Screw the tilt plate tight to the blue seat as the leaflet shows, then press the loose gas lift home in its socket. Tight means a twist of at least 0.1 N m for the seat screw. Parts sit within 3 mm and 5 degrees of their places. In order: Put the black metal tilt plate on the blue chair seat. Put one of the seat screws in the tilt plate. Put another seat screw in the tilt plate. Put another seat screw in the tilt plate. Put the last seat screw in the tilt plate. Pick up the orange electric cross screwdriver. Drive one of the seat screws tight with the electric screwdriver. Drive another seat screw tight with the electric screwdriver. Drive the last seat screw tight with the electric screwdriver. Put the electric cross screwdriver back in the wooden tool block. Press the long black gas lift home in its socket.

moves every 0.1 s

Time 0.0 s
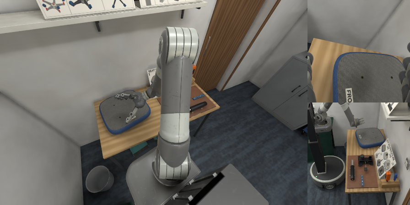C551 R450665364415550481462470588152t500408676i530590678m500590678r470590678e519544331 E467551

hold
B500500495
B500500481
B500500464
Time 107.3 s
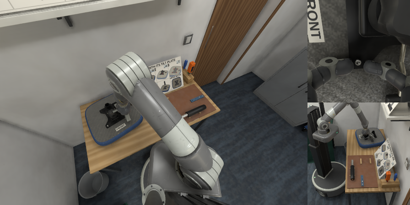C558 R444714351485599503448490585015t500480658i530617663m500518661r470617663e485562306 E505557

Ri500507494
Rr500504496
Ri500502498
Ri500505496r500501499
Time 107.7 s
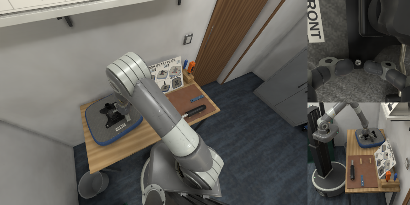C558 R444714351485599503448490585015t500480658i530621660m500518661r470623658e485562306 E505557

hold
Rt500498500i500502498m500502499
R502495501
R506489502m500502500
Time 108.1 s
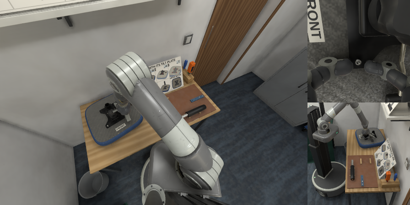C558 R444713351485599503448490585017t500479658i530625657m500519660r470624657e485561305 E505557

R514482504
R522477507500500499500
R533476511500501499500
R540478514500501499500
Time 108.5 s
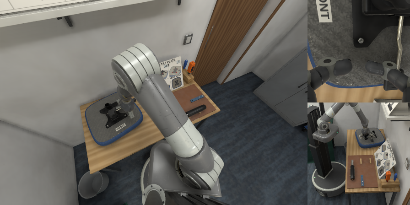C558 R454704354486599503448490585019t500478658i530624657m500520660r470624657e492554304 E505557

R547484516500501498500
R549490516
R550496516499501499500
R551499517499501499500
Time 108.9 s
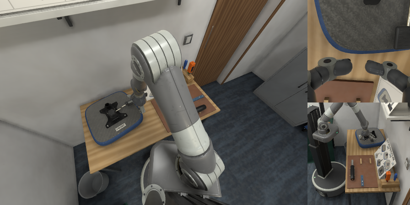C558 R475699361487599503449491585019t500478658i530624657m500520660r470624657e505548308 E505557

R552500517500501498500e521498511
R551500517500501498500e520499509
R551500516e522500511
R552500517500502499500
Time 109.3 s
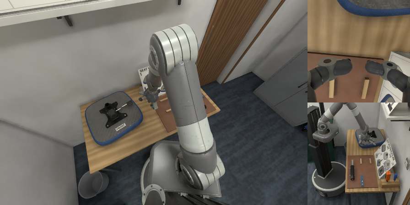C558 R498699368489599503450492586019t500478658i530624657m500520660r470624657e515547313 E505557

R552500517500502498500
R551500517
R551500517500501499500
R552500517500501499500
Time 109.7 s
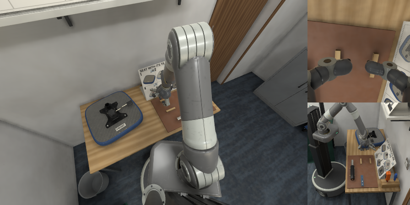C558 R521699376491600503451493587019t500478658i530624657m500520660r470624657e526548318 E505557

R552501517500501498500
R551502517500501498500
R550504517
R551507517500502499500
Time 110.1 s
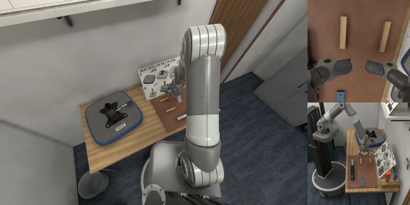C558 R544700384493600503452494588019t500478658i530624657m500520660r470624657e537552323 E505557

R551510516
R549512516501501498500e520517516
R549513516501501498500e519519515
R549513516
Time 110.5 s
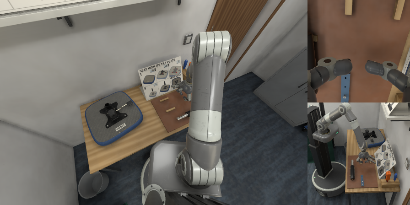C558 R566705391495600503454495589019t500478658i530624657m500520660r470624657e547559330 E505557

R550513517500501499500
R550513517500501498500
R549514516501501498500
R549513516501501499500
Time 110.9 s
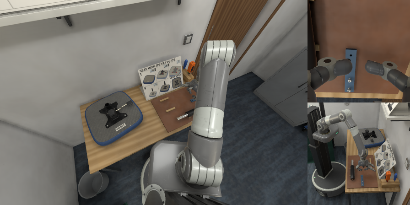C558 R588711398497600503455496589019t500478658i530624657m500520660r470624657e559570336 E505557

R548514515501502499500
R543514514
R532514511
R522512507501500499500
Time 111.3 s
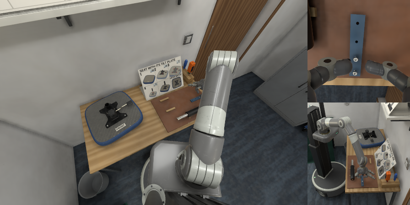C558 R607717404497600503456496590019t500478658i530624657m500520660r470624657e570582340 E505557

R512509503
R504506502
R500503501
hold
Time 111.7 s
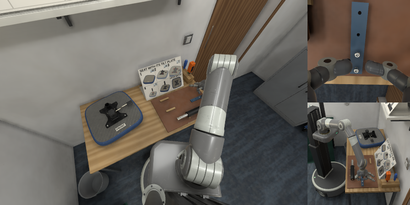C558 R610720405498600503456496590019t500478658i530624657m500520660r470624657e572585341 E505557

hold
R500504499500501499500
R499509499
R499514500
